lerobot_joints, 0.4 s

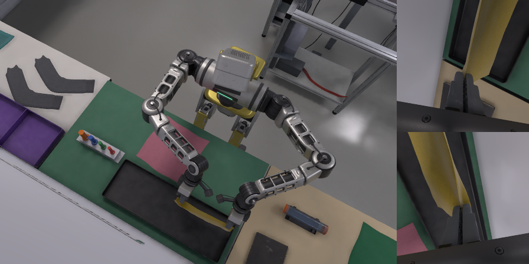R joints 100 1 -89 72 -111 84 -18, 565 54 185, 52 -1 -85, 85 -2 52, 2. L joints 116 52 -111 99 82 -66 -39, 562 264 185, 52 1 -85, -85 -3 -52, 3. Torso joints 385. Base. Camera 713 153 1382, -34 -14 -93, -48 87 4
{"right_j1.pos": 99.6, "right_j2.pos": 1.2, "right_j3.pos": -88.9, "right_j4.pos": 71.5, "right_j5.pos": -111.2, "right_j6.pos": 84.2, "right_j7.pos": -17.8, "right_grip.pos": 2, "left_j1.pos": 115.9, "left_j2.pos": 52.0, "left_j3.pos": -110.8, "left_j4.pos": 98.6, "left_j5.pos": 81.8, "left_j6.pos": -66.1, "left_j7.pos": -39.2, "left_grip.pos": 2, "t1.pos": 385.1, "forward.pos": 0.0, "left.pos": 0.0, "turn_left.pos": 0.0}

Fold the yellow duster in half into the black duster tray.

{"right_j1.pos": 96.4, "right_j2.pos": -3.6, "right_j3.pos": -92.9, "right_j4.pos": 53.6, "right_j5.pos": -119.7, "right_j6.pos": 69.6, "right_j7.pos": -26.4, "right_grip.pos": 5, "left_j1.pos": 107.6, "left_j2.pos": 42.9, "left_j3.pos": -109.4, "left_j4.pos": 82.1, "left_j5.pos": 73.7, "left_j6.pos": -53.3, "left_j7.pos": -42.0, "left_grip.pos": 5, "t1.pos": 385.0, "forward.pos": 0.0, "left.pos": 0.0, "turn_left.pos": 0.0}
